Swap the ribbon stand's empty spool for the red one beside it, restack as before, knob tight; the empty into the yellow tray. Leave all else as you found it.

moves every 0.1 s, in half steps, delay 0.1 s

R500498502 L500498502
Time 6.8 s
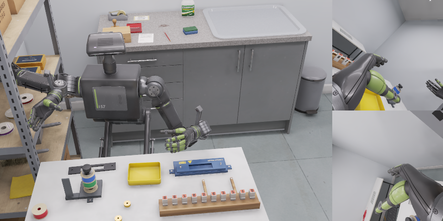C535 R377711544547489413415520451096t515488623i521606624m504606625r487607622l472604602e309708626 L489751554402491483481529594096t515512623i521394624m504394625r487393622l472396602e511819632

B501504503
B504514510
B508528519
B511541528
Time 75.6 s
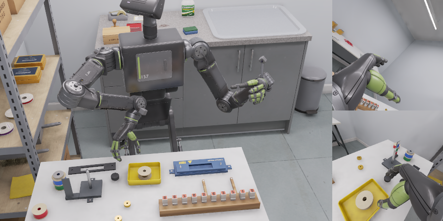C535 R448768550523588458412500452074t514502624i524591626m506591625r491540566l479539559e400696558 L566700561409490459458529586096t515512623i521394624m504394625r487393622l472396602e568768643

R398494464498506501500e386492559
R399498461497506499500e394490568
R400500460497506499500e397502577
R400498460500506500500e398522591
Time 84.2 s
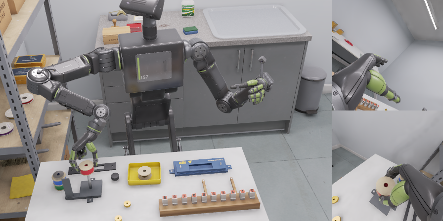C535 R411760523515587453405499468051t515513624i524579625m506579625r490543556l478542551e363694582 L565700561409491459458529586096t515512623i521394624m504394625r487393622l472396602e568769643

hold
R500508504503500501500
R499506503
hold
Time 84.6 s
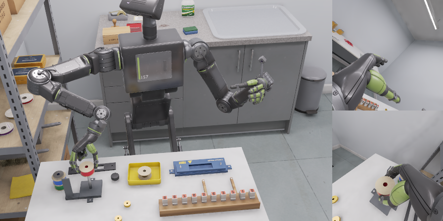C535 R412761523515587453405499468051t516514624i525579625m507579625r490543556l478542551e363695581 L565700561409491459458529586096t515512623i521394624m504394625r487393622l472396602e568769643

hold
R499500503
R501492502
R502492499
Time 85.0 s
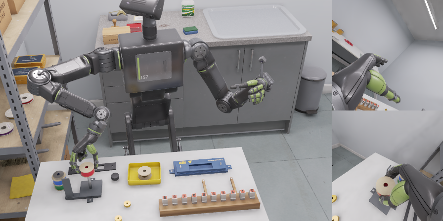C535 R412762524515587454405499468051t515513624i524579625m506579625r490543556l478542551e363695581 L565700561409491459458529586096t515512623i521394624m504394625r487393622l472396602e568769643

hold
R503496501
R502496503
hold
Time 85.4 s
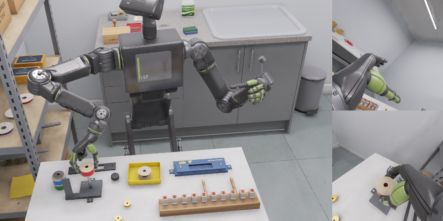C535 R412761523515587454405499468051t514514624i524579625m506579625r490543556l478542551e363695581 L565700561409491459458529586096t515512623i521394624m504394625r487393622l472396602e568769643

R500498504
R499498506
R496498505
R497498502
